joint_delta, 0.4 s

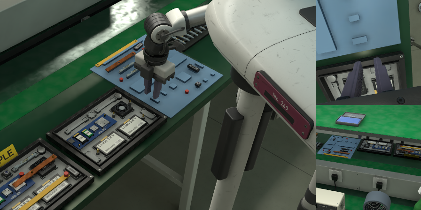R joints 50 99 -98 133 -88 78 -33, 582 97 63, 1 1 -100, -91 -43 -1, 21. Torso joints 579. Base. Camera -419 656 1040, 64 -38 -67, -44 -89 7

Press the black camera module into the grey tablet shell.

R655502486488496491330500 B500500500
